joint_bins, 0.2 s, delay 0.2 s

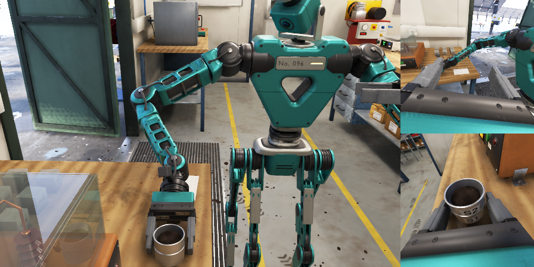R joints 40 62 -62 92 -9 -26 -95, 609 -368 23, 93 1 -36, 2 -100 0, 74. L joints 52 21 -19 90 -59 88 -55, 440 47 312, -30 -95 -7, -95 30 -12, 94. Torso joints 218. Camera 1135 -299 509, -92 -1 -40, -2 100 1

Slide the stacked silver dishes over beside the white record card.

128 128 128 128 128 128 128 152 128 128 128 128 128 128 128 255 128
